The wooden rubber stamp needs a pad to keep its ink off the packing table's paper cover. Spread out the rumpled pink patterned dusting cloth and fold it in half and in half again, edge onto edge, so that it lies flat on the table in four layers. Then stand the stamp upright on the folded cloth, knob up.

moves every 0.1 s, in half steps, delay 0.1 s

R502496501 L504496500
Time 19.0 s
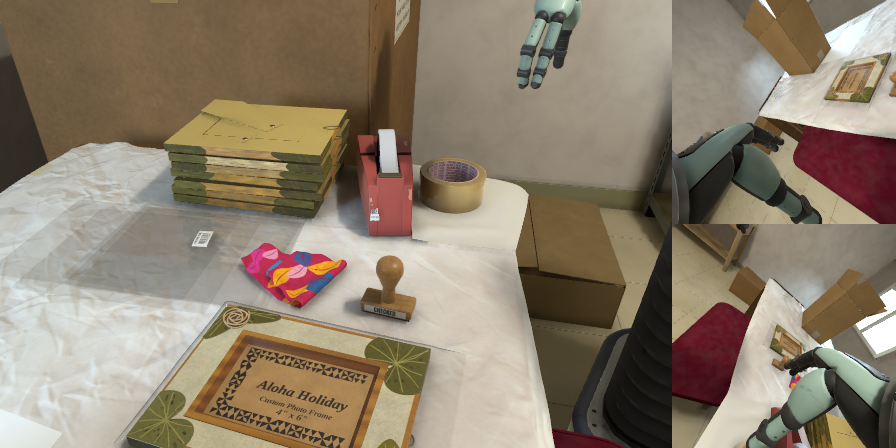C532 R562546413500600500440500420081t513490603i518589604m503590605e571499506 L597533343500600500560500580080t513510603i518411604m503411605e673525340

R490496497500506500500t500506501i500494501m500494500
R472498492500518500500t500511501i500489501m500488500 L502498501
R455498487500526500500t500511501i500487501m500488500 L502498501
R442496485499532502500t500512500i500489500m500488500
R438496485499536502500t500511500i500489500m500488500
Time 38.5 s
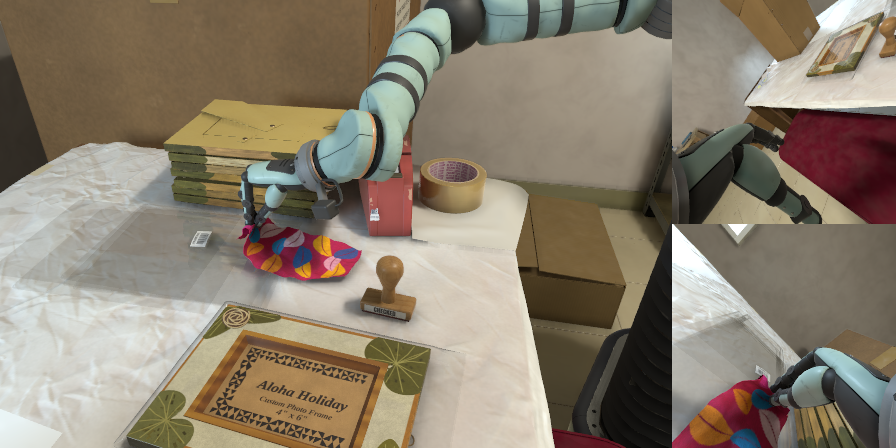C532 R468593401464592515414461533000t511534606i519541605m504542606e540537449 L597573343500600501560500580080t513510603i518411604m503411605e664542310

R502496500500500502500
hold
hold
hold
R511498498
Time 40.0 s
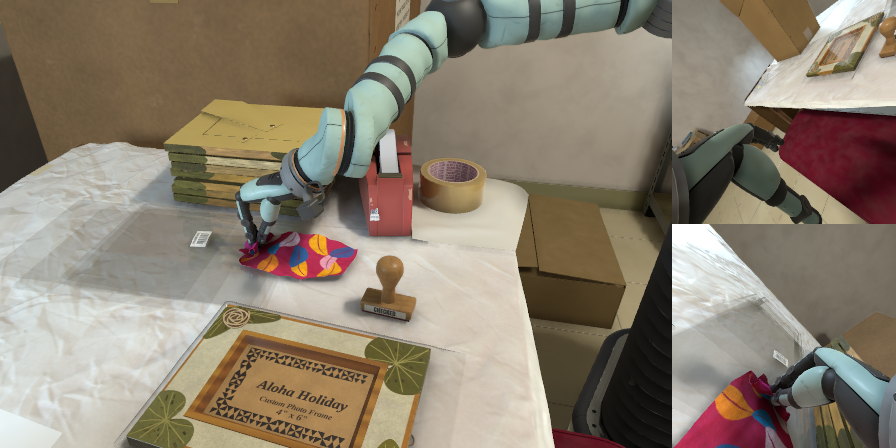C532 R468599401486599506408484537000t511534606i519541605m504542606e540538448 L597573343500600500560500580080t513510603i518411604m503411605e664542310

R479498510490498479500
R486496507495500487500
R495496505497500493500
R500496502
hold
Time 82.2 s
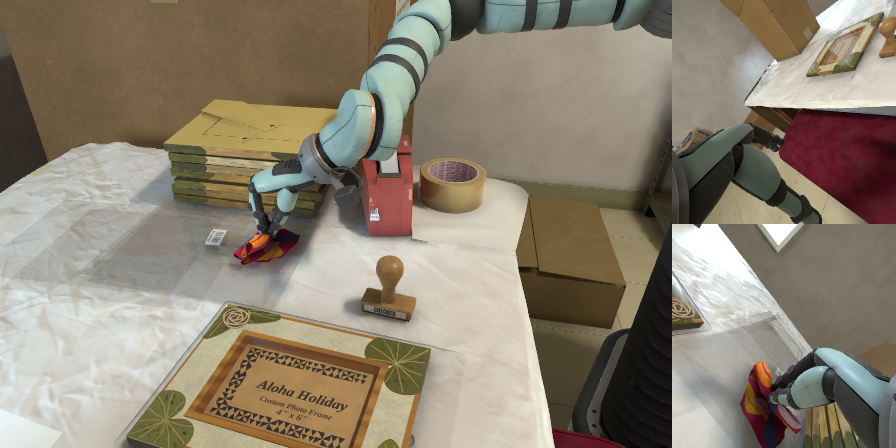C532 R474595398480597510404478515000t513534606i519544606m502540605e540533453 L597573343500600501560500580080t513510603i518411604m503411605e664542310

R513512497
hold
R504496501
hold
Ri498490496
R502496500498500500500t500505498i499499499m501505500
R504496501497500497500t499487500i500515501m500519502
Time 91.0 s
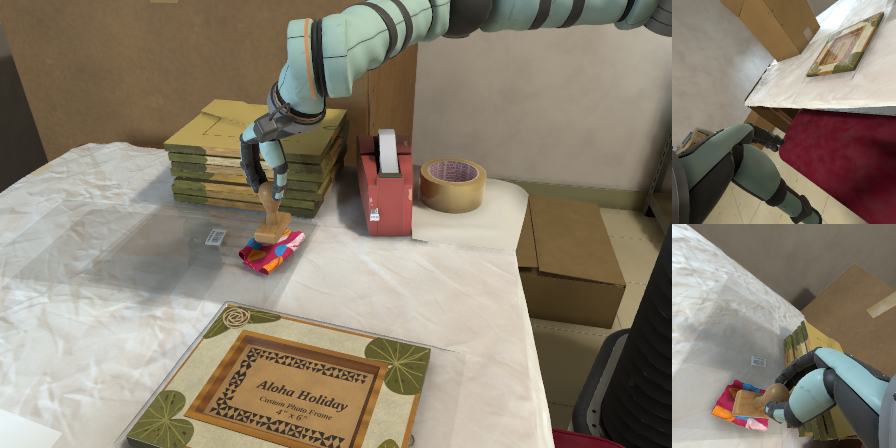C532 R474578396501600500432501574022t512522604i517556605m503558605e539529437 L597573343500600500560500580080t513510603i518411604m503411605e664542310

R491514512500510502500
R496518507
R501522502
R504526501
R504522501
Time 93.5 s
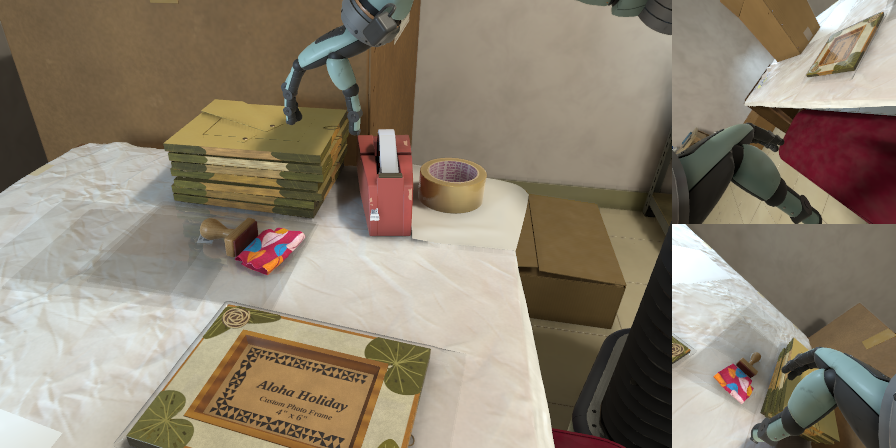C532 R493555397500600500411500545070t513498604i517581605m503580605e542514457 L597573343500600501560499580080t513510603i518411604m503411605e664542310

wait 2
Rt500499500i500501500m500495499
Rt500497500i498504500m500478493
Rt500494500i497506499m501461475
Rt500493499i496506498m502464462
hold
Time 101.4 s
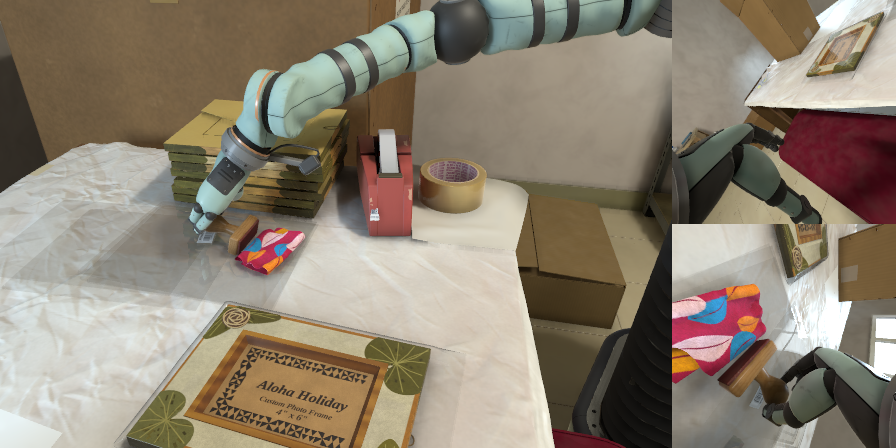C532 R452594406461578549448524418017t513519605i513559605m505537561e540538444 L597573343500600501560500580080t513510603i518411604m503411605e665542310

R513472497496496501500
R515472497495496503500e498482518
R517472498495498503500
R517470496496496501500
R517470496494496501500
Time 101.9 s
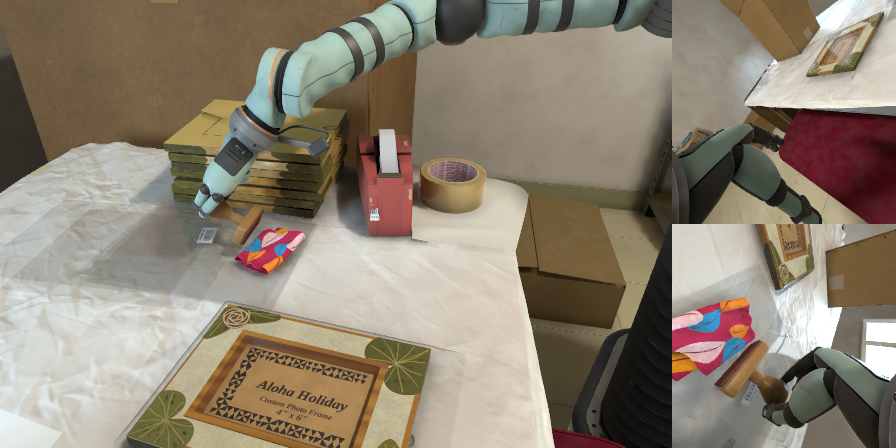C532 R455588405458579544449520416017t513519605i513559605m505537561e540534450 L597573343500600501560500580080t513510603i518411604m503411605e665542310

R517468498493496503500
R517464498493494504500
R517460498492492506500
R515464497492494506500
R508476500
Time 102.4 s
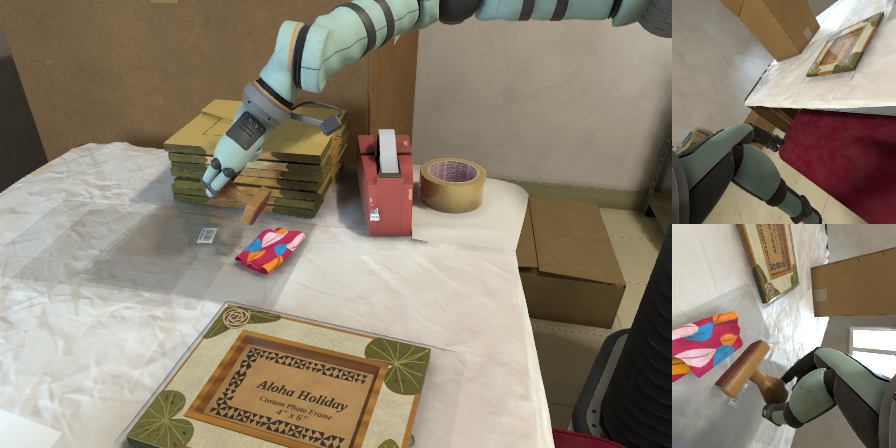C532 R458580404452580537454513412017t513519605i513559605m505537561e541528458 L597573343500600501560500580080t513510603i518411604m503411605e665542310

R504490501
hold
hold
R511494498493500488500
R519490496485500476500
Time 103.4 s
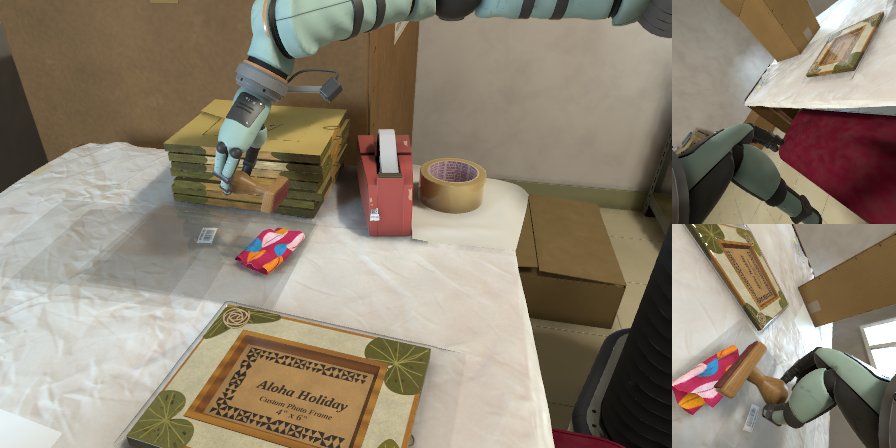C532 R465577401482597519457509410017t513519605i513559605m505537561e541527457 L597573343500600501560500580080t513510603i518411604m503411605e665542310

R522492495483502467500
R522492493483502467500
R522492493481500467500
R524494493481500467500
R524492493483502469500
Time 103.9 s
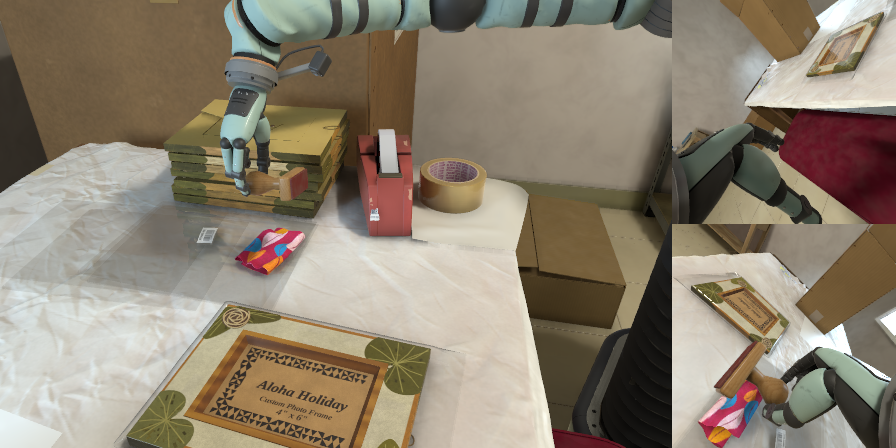C532 R471576398510599503459507409017t513519605i513559605m505537561e540530452 L597573343500600501560500580080t513510603i518411604m503411605e665542310

R522492495484502472500
R520494494487500474500
R515496495493500484500
hold
hold
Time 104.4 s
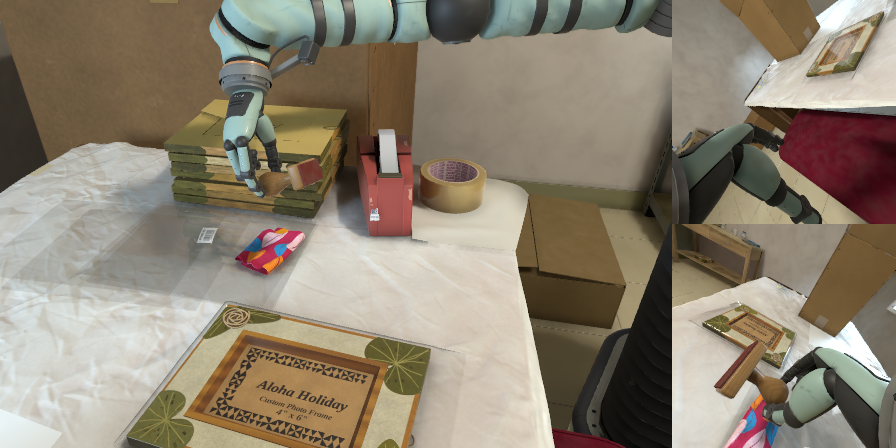C532 R475576396531595492460505409017t513519605i513559605m505537561e539532441 L597573343500600501560500580080t513510603i518411604m503411605e665542310

hold
hold
hold
R508496502
hold
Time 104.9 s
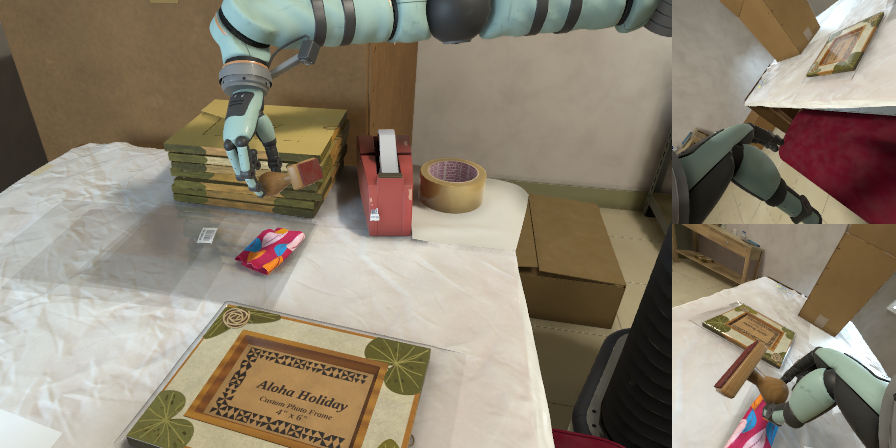C532 R475576396530595492460505409017t513519605i513559605m505537561e539532442 L597573343500600501560500580080t513510603i518411604m503411605e665542310

R508496502
hold
hold
R518492494503500515500t500504499i500496500m500500499
R534492485508500528500t500506499i500495499m500500498
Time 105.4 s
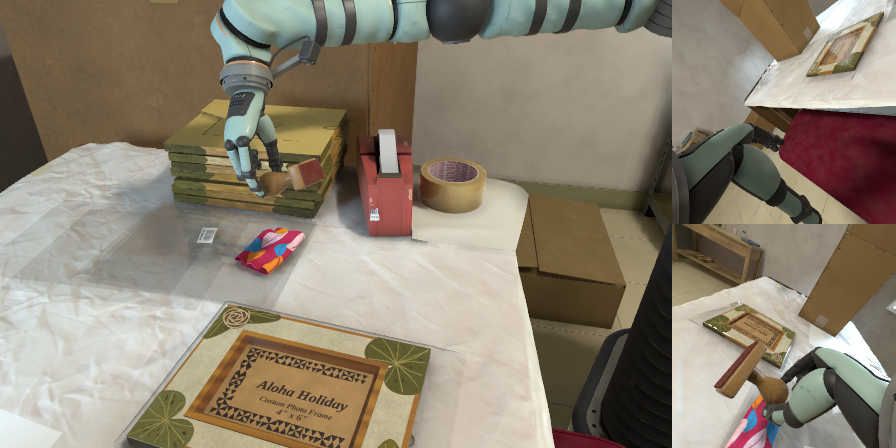C532 R475576396529595492459505409017t513519605i513559605m505537561e539532442 L597573343500600501560499580080t513510603i518411604m503411605e665542310

R547492482511498533500i501494499m500500497e513468587
R548492478513498534500t500506499
R546492478512500536500m500500497
R544494477510498535500
R544494479510498535500
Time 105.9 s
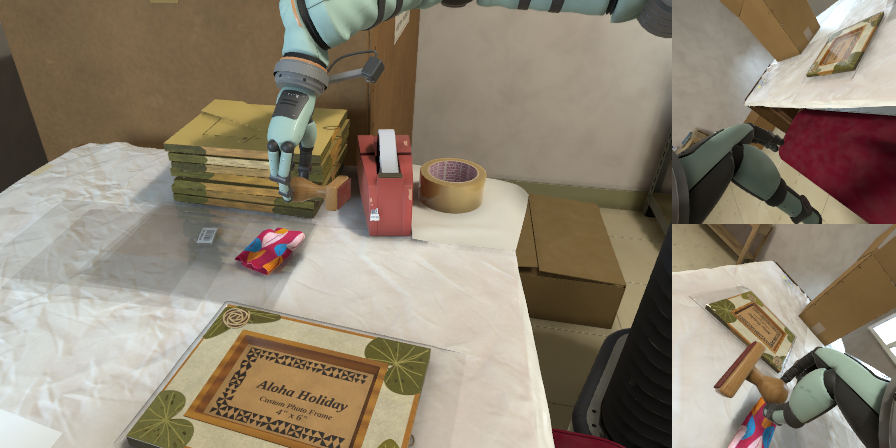C532 R486575390494600505459502409015t512520604i513558605m505537557e544521466 L597573342500600501560499580080t513510603i518411604m503411605e665542310

R544494479512498536500
R544494479512498536500
R544494479510498535500
R544494479511498533500
R542494479513500534500
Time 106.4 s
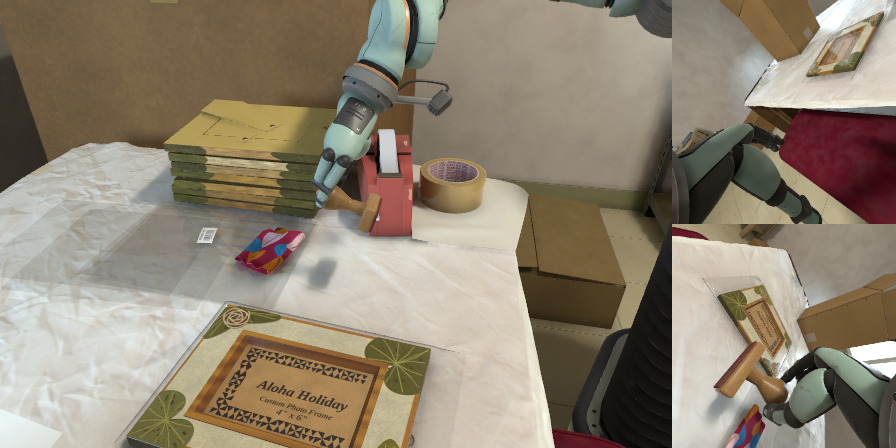C532 R495574385464592514460499408015t512520604i513558605m505537556e545517469 L597573343500600501560500580080t513510603i518411604m503411605e664542310

R540496478512500536500
R540496478512498538500
R542496479512498538500
R542496479512500536500
R540496478512500536500t501504499i500496499
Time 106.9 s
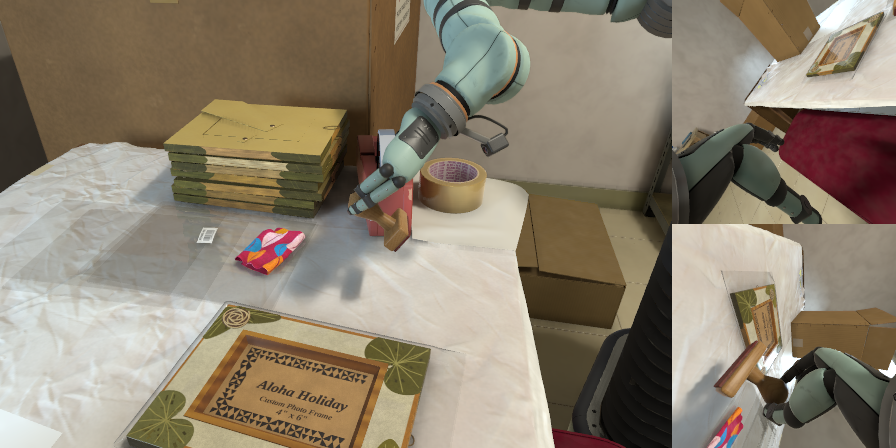C532 R505573380435573523462496407015t512520604i513558605m505537556e543523465 L597573343500600501560500580080t513510603i518411604m503411605e664542310

R540498478512500536500
R540498478512500536500m500500501
R539498480512500536500
R539498482512498536500
R539498484512498538500
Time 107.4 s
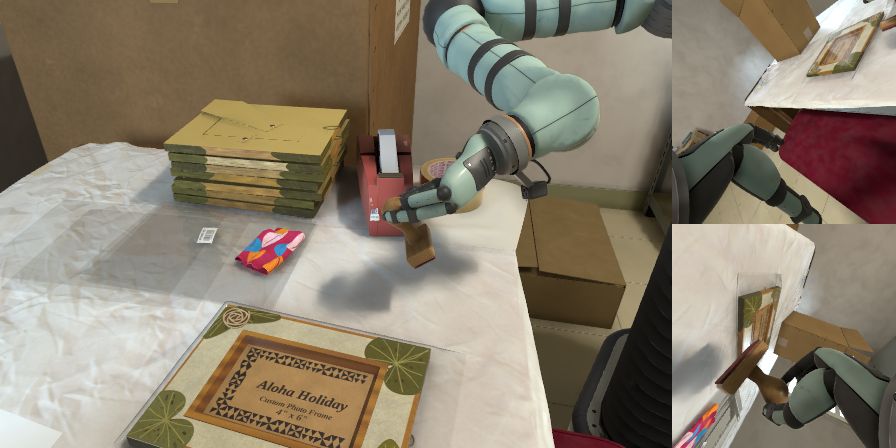C532 R516573374414541529465494407015t513519604i513559605m505537557e541540452 L597573343500600501560500580080t513510603i518411604m503411605e664542310

R534500485512500538500
R532502485512500536500
R539502482509498533500e509542461
R553504477504496528500e513542460
R570510473501492529500e520550457
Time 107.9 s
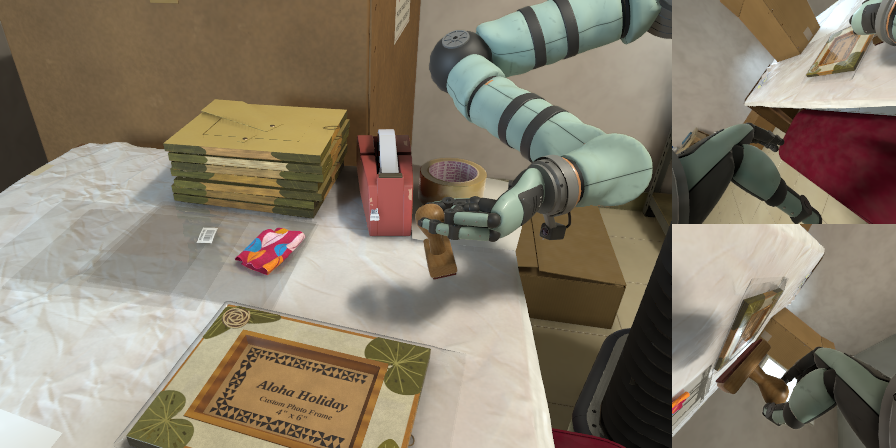C532 R524573369406512530468491406015t513519604i513559605m505537557e543551445 L597573343500600501560500580080t513510603i518411604m503411605e664542310

R578518473501490533500e525554456
R564530480500492529500
R546540486500494525500
R526542494500496518500t499504499
R513538499499498512500
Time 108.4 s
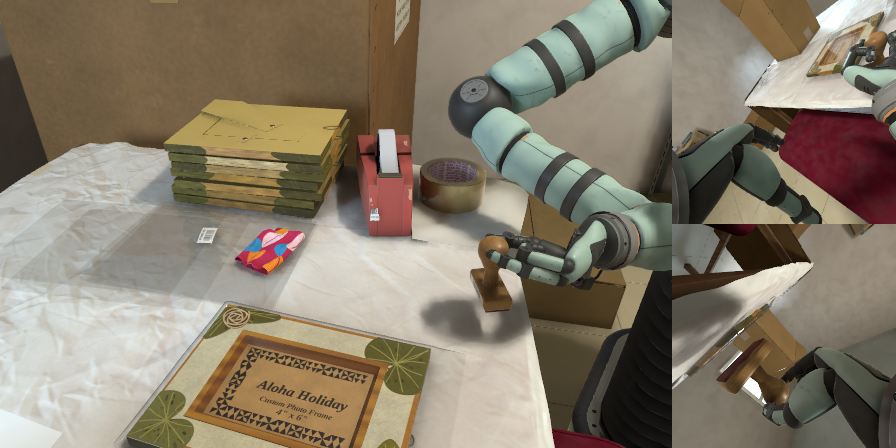C532 R540581363404486524478484404015t513519604i513559605m505537557e551567434 L597573343500600501560500580080t513510603i518411604m503411605e664542310

R506522501
hold
hold
hold
hold
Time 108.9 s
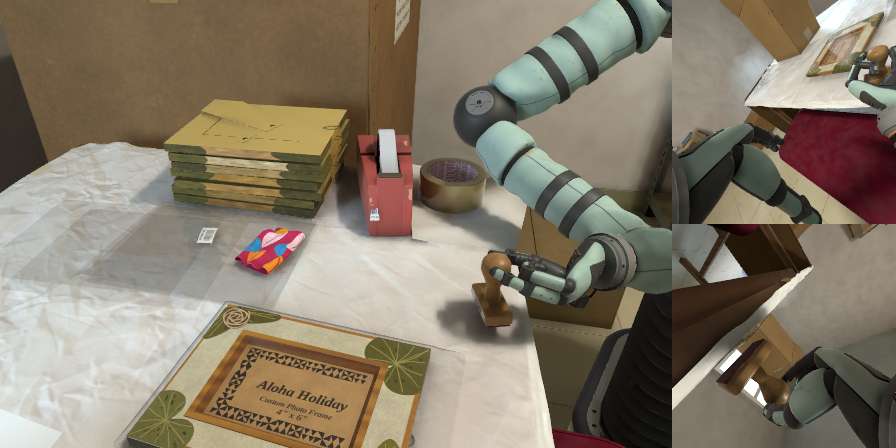C532 R541585363404484523479484404016t513519604i513558605m505537557e552568434 L597573343500600501560500580080t513510603i518411604m503411605e664542310

hold
R498496500
hold
R500498500
hold
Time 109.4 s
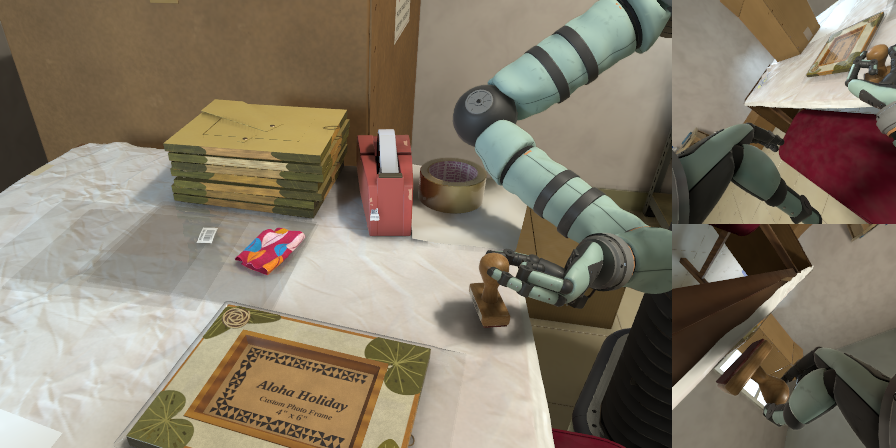C532 R540585363404484524479484404016t513519604i513558605m505537557e552568434 L597573343500600501560500580080t513510603i518411604m503411605e664542310

hold
R501506502502500509500
R500518502505500515500
R500516502503500513500
R502510500
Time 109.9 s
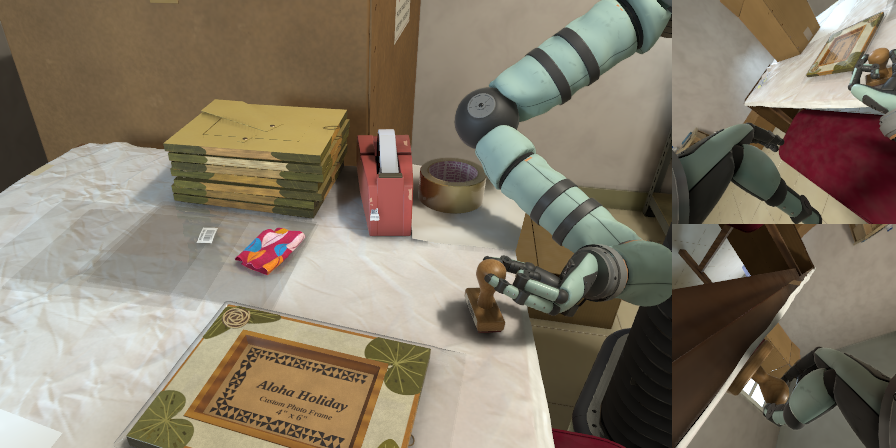C532 R540587363405477523480484403016t513519604i513558605m505537557e552569434 L597573343500600501560500580080t513510603i518411604m503411605e664542310

R502504500
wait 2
Rt500503500i501497500
Rt500501500i500499500
Rt500499500i500501500
Rt500499500i500501500
Rt500498500i500502500
Rt500497500i500502500
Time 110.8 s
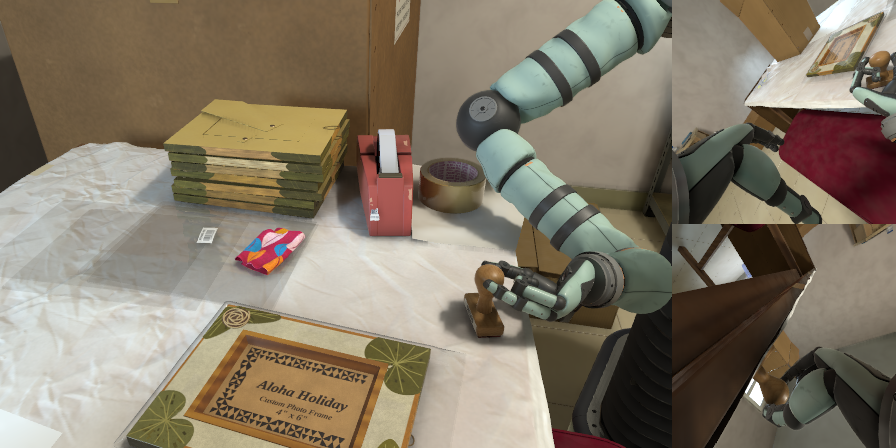C532 R540589363406476523480484403018t512518604i513561605m505537557e553570433 L597573343500600501560500580080t513510603i518411604m503411605e664542310

Rt500494500i500506500m500500501
Rt500491500i500509500m500500503
Rm500500504
Ri500505500
Rm500500502
hold
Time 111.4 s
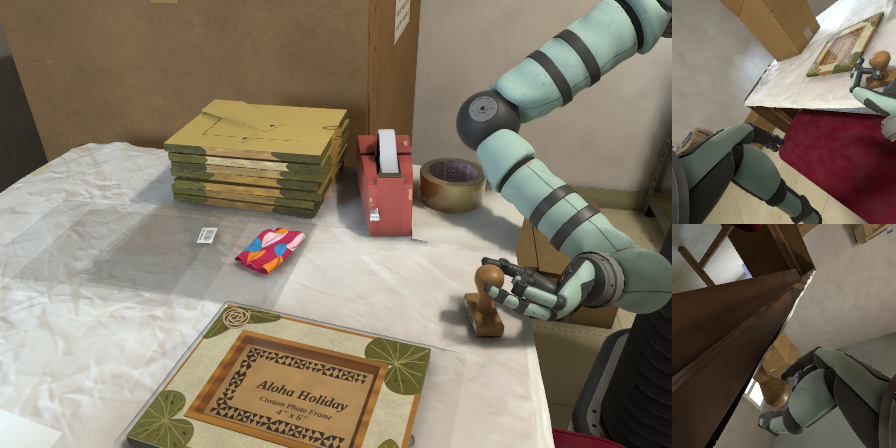C532 R540589363406476523480484403032t512509604i513570605m505537561e553570433 L597573343500600501560500580080t513510603i518411604m503411605e664542310

Rm500500501
hold
R502492500
R501476502e489484495
R501458502500498498500
R500462502501494486500
R499474504502492476500
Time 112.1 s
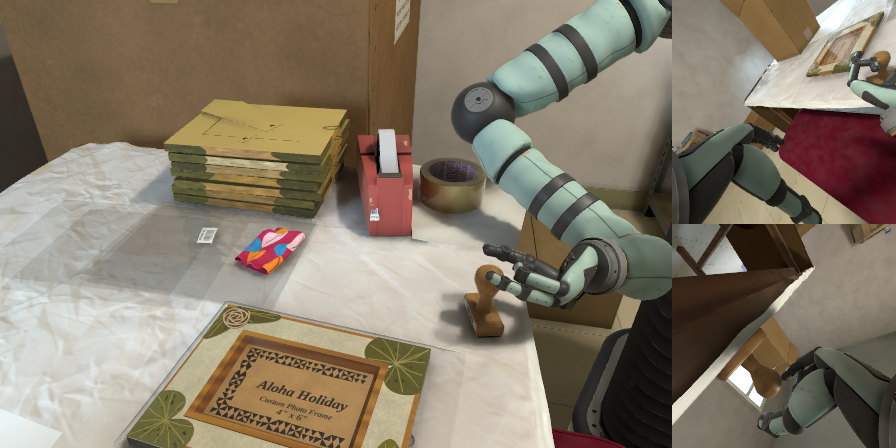C532 R540583364405478522481485403033t512508604i513570605m505536562e551567433 L597573343500600501560500580080t513510603i518411604m503411605e664542310

R501482504503490470500
R500484502504488466500
R499486504504486466500
R497486503504486466500
R497486503504488466500
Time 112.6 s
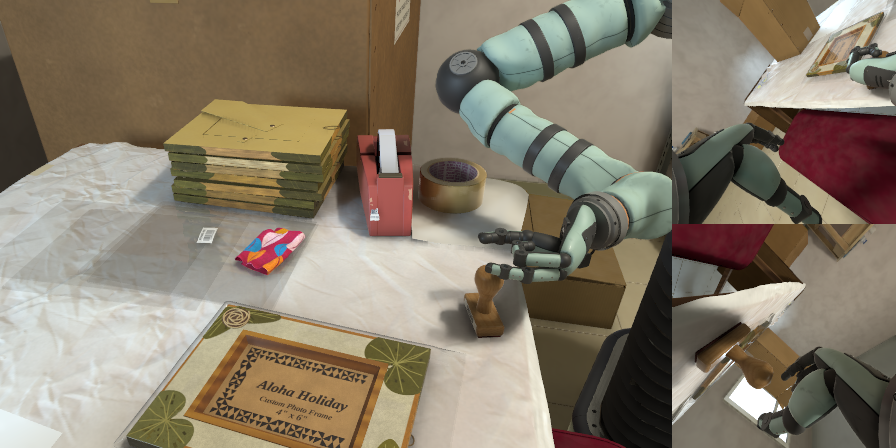C532 R538581364401511509490494401033t512508604i513570605m505536562e544554441 L597573343500600501560500580080t513510603i518411604m503411605e664542310

R497486503504488466500e480438522
R497488503504486466500
R497488503504486466500
R497488503504488464500
R497488503504488464500
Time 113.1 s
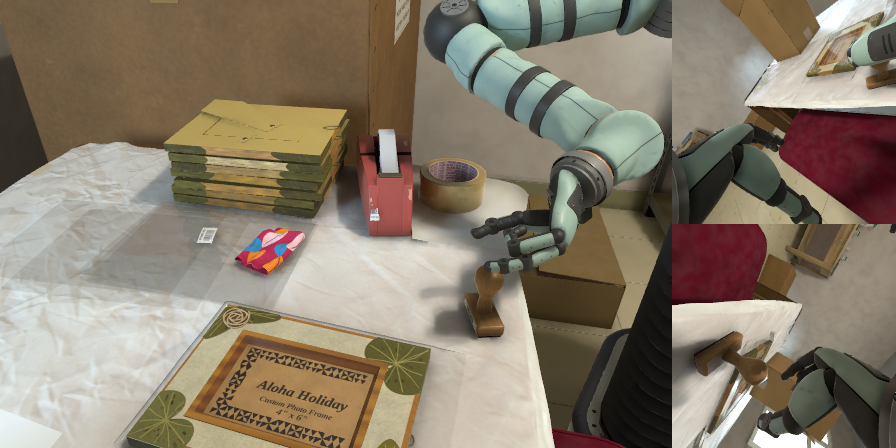C532 R537579365408539499500499400033t512508604i513570605m505536562e541540447 L597573343500600501560500580080t513510603i518411604m503411605e664542310

R500490502504488466500
R500490502501490467500
R500492500494504472500
R500494498489520477500
R501494496488528481500
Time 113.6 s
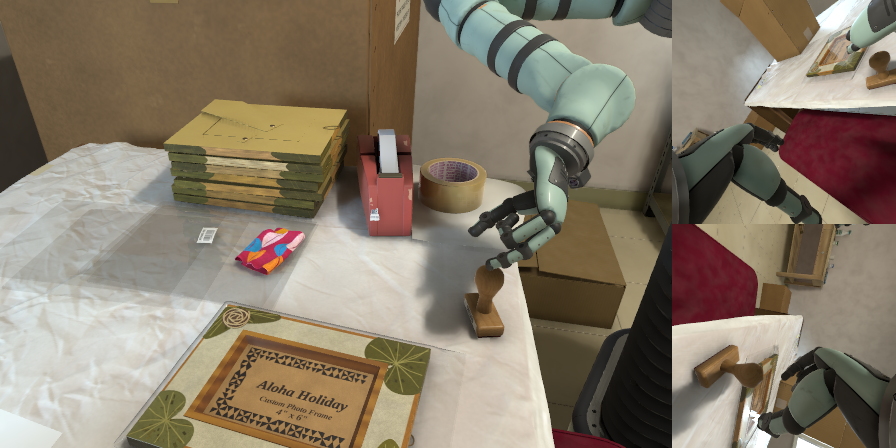C532 R537579365423564496503497400033t512508604i513570605m505536562e540528454 L597573343500600501560500580080t513510603i518411604m503411605e664542310

R500494498488530483500
R502494499487532485500
R502496499487532485500e497514477
R502496499486530482500
R502494499486530482500
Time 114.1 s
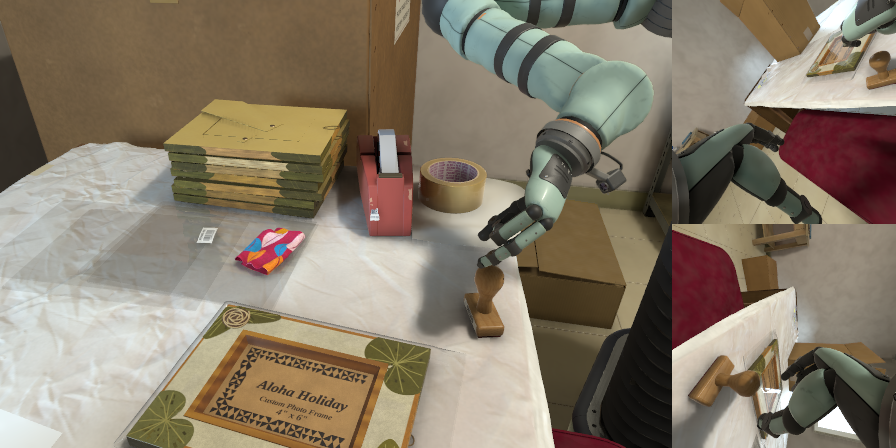C532 R537579364438578508470486406033t512508604i513570605m505536562e540532449 L597573343500600500560500580080t513510603i518411604m503411605e664542310

R502494499488530483500
R502494499488530483500
R502496499487530485500
R502496499487530485500
R502496500488530483500
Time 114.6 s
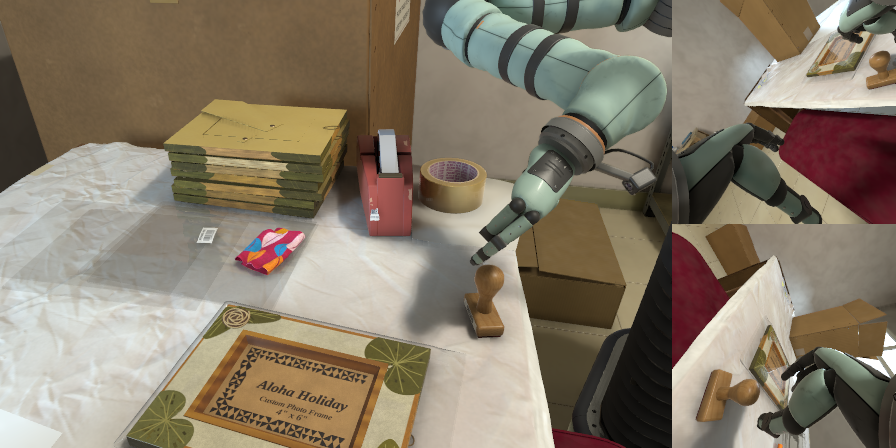C532 R538579364453587513444482419033t512508604i513570605m505536562e540534445 L597573343500600501560500580080t513510603i518411604m503411605e664542310

R502496500488530483500e497498485
R504496499488530483500
R502496499487530485500
R502496500485530484500
R504496501486530482500
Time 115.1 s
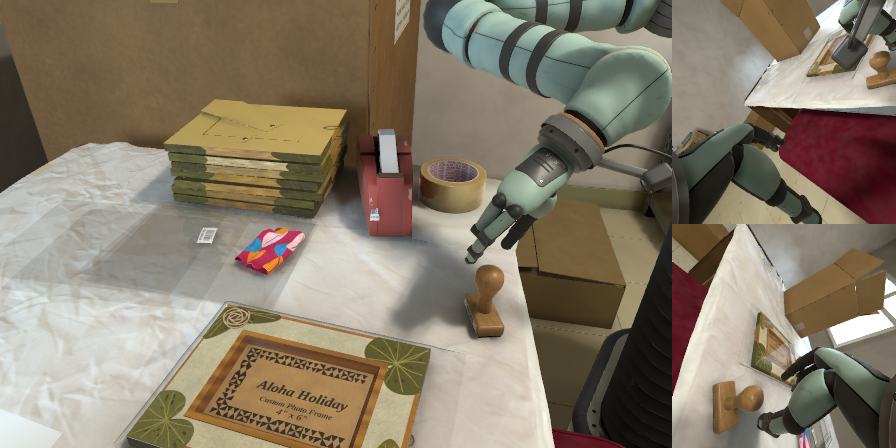C532 R538579364472595513421485441033t512508604i513570605m505536562e539535441 L597573343500600501560500580080t513510603i518411604m503411605e664542310

R504496501488530483500
R502496500488528483500
R502498500488528483500
R504498501488530483500
R504496501487528485500
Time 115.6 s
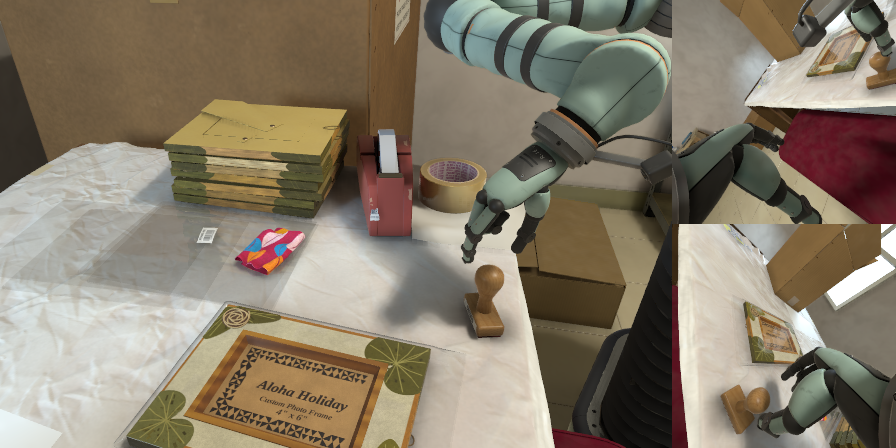C532 R539580364492599505406494467033t512508604i513570605m505536562e539534440 L597573343500600501560500580080t513510603i518411604m503411605e664542310

R502496500491524488500
R502496500496514493500
R504498501499504498500
hold
R502496500
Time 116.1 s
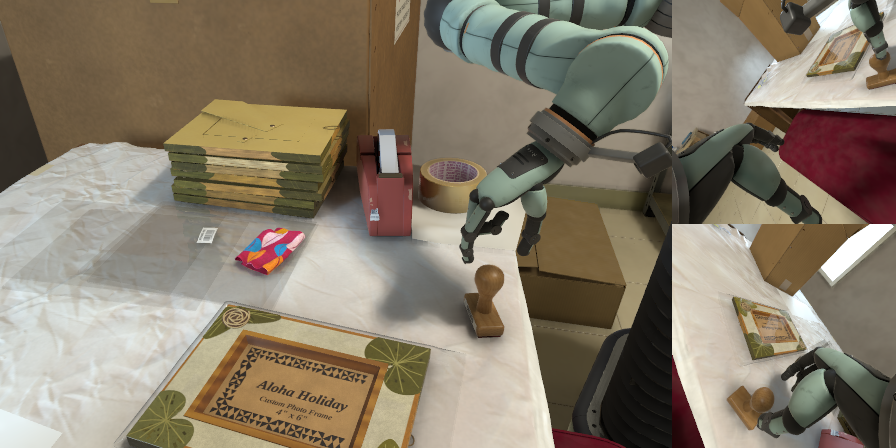C532 R540580363500600500402500481033t512508604i513570605m505536562e539534440 L597573343500600501560500580080t513510603i518411604m503411605e664542310

R502498500t500504500i500497500
R502512500t500506500i500495500
R502528500
R502532500t500501500i500498500
R502526500t500505500i500494500m500500499
R504514501t501500500i500499500m500500501
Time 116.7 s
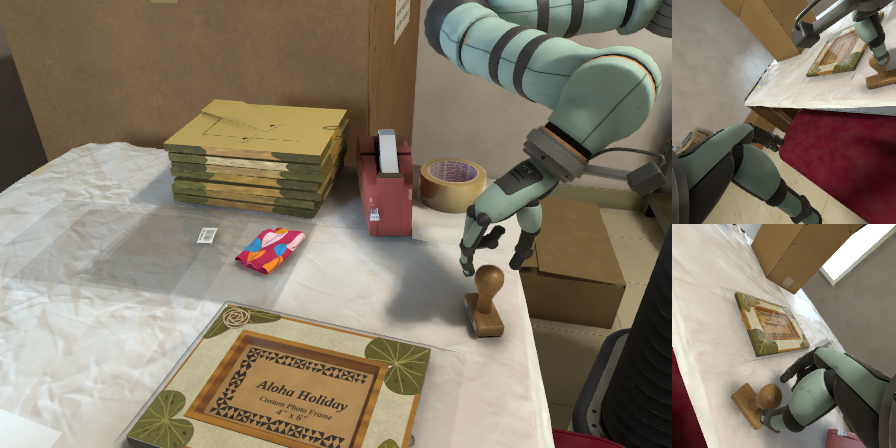C532 R539585363500600500402500481026t513513604i513566605m505536562e540537440 L597573343500600501560500580080t513510603i518411604m503411605e664542310

Rt500505499i500494499m500500499
Rt500499500i500501500m500500501
Rt500499500
hold
Rt500502500i500497500
Rt500505500i500495500
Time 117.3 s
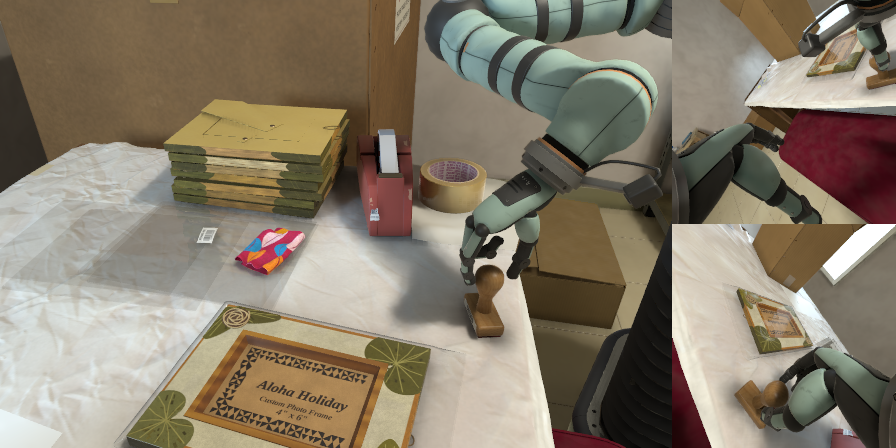C532 R539587363500600500402500480022t513515604i513563605m505536563e540538440 L597573343500600501560500580080t513510603i518411604m503411605e664542310

Ri500495500
Rt500504500i500495500
Rt500503500i500496500
Rt500501500i500497499
Rt500505499i501494498m500500498
Rt500510498i501490497m500500497
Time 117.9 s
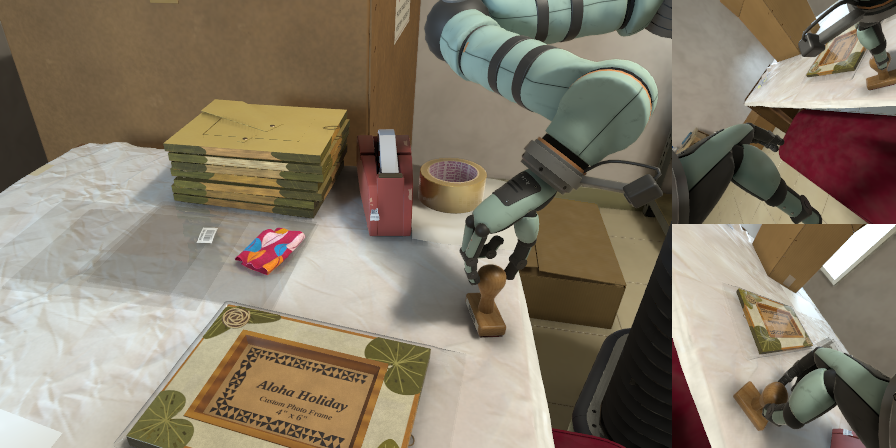C532 R539587363500600500402500480016t513519604i513558606m505536563e540538440 L597573343500600501560500580080t513510603i518411604m503411605e664542310

hold
Rt501511498i501490498m500500497
Rm500500497
hold
R502494500m500500497
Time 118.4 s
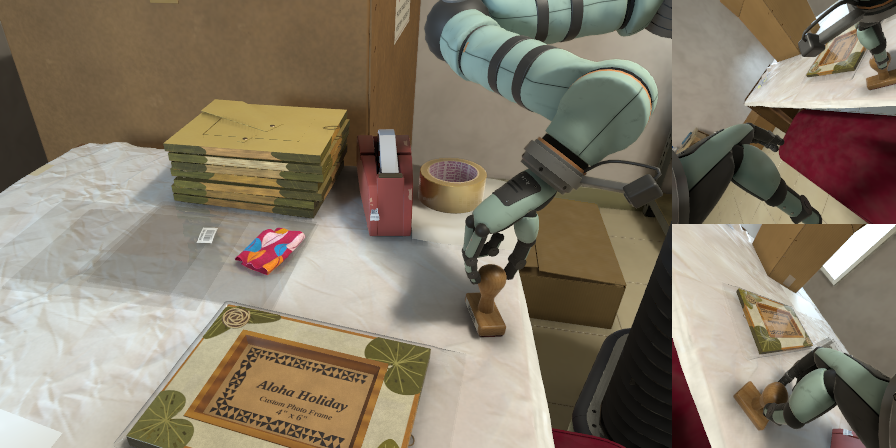C532 R539587363500600500402500480014t513520604i513557605m505537558e540538440 L597573343500600501560500580080t513510603i518411604m503411605e664542310

R502478500
R500458502
R490450508500502500500m500500498
R474454516500504500500
R452470528500510500500
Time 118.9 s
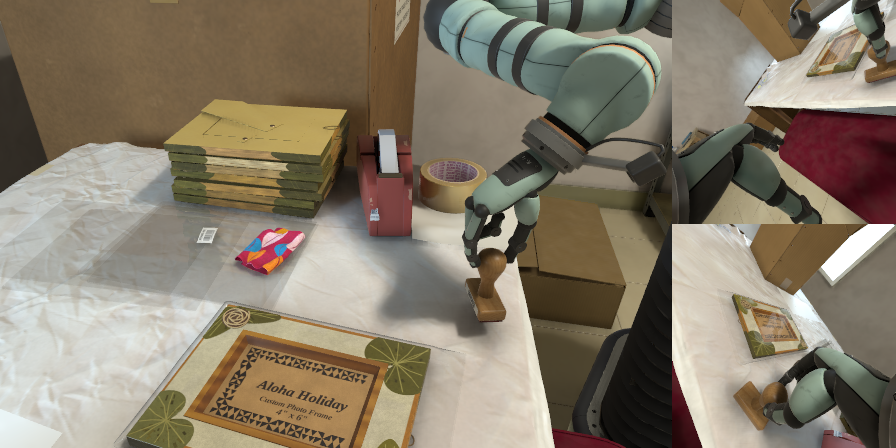C532 R538581364500600500402500481014t513520604i513557605m506537555e539534441 L597573343500600501560500580080t513510603i518411604m503411605e664542310

R434488536500516500500m500501498
R420494543500520502500
R415496548500520502500
R415496548500520500500
R415496548500520500500
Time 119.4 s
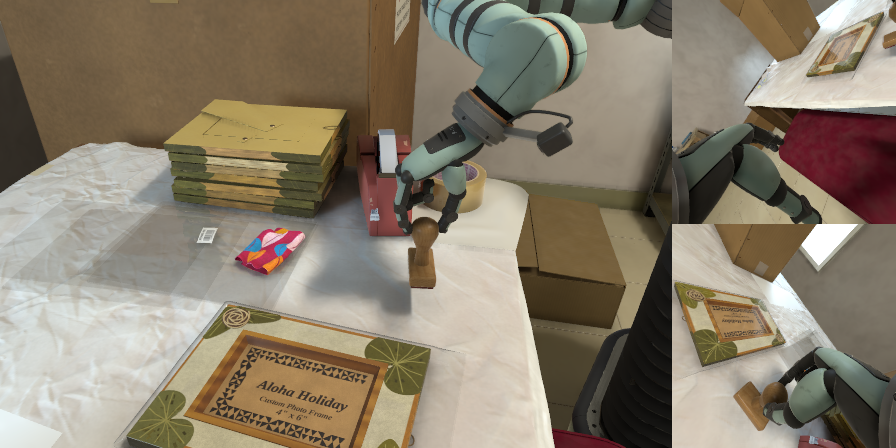C532 R517577375500600500400500497015t513520604i513557605m506538552e540528452 L597573343500600501560500580080t513510603i518411604m503411605e664542310

R413496549500520502500
R413496549500520502500
R413498549501520502500
R413496548501520502500
R417496546500520502500
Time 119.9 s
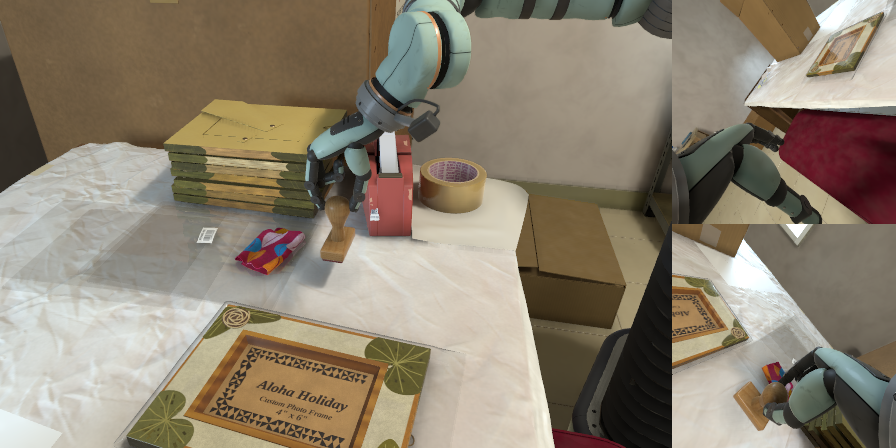C532 R494577387501600500401501514015t513520604i513557605m506538552e541526456 L597573343500600501560500580080t513510603i518411604m503411605e664542310

R422496543500518502500
R438500537500514502500
R457504527501512502500
R474512514
R488518506
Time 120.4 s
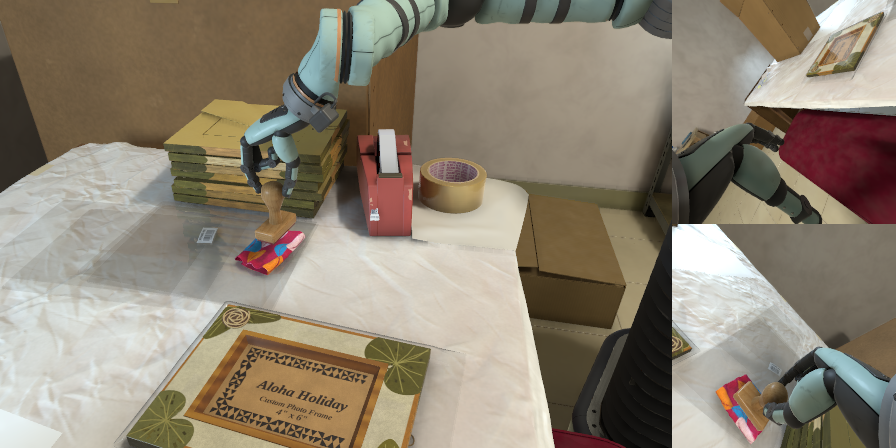C532 R475578398501600500404501530015t513520604i513557605m506538552e540529454 L597573343500600501560500580080t513510603i518411604m503411605e664542310

R500514502
hold
R504496501
hold
hold
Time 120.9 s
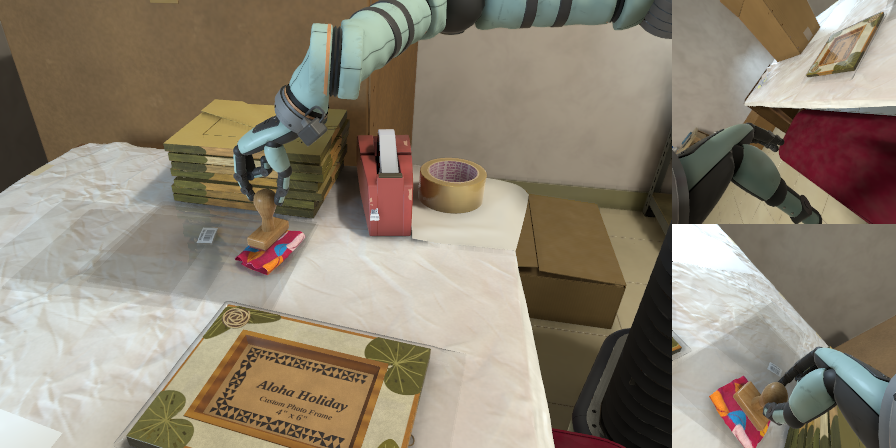C532 R473582399500600500405500530015t513520604i513557605m506538552e540530453 L597573343500600501560500580080t513510603i518411604m503411605e664542310

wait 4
R507500496
R511506490
R508508494
R505508497
R502506500498500500500
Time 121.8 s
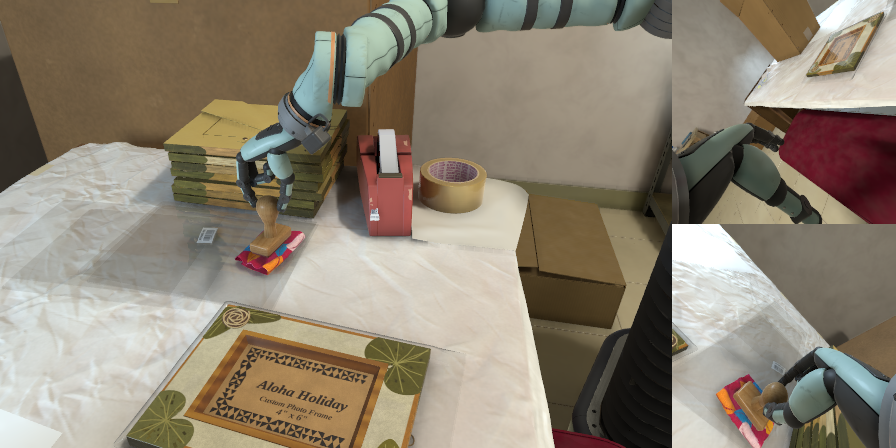C532 R474584397500600500405500530015t513520604i513557605m506538552e540532452 L597573343500600501560500580080t513510603i518411604m503411605e664542310

R502506500
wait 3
Rt501505499i501495499
Rt500499500i500499500
Ri500501500
Rt500499500i500502500
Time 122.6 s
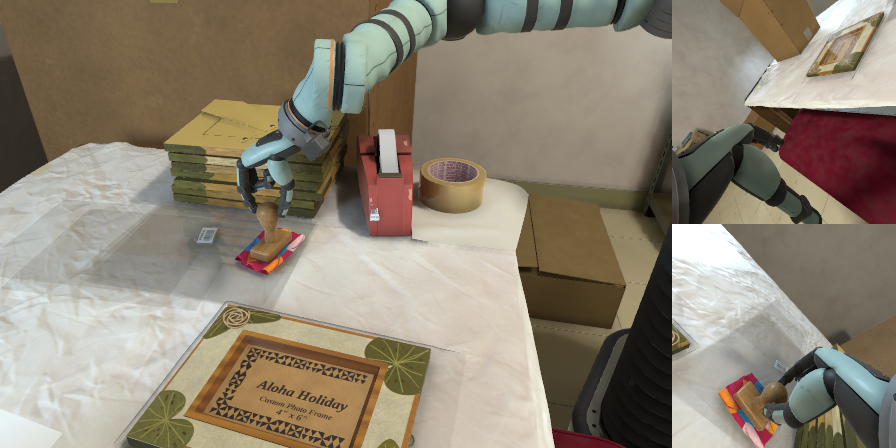C532 R474586397500600500405500530017t513518605i513558605m506538552e540532452 L597573343500600501560500580080t513510603i518411604m503411605e664542310

R504496501t500498500i500502500
Rt500497500i500503500
Rt500493500i500508500m500499504
Rm500500505
Rm500500506
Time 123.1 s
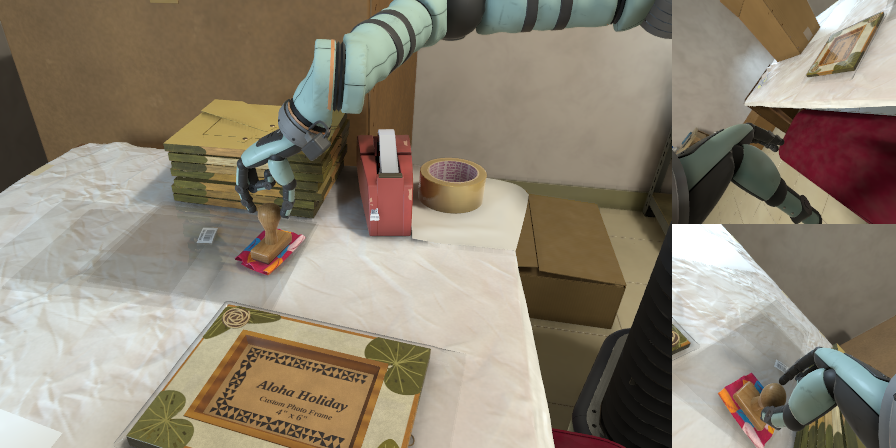C532 R474586397500600500405500530024t513514605i513564605m506537554e540532452 L597573343500600501560500580080t513510603i518411604m503411605e664542310

Rm500500505
Rm500500504
Rm500500503
hold
hold
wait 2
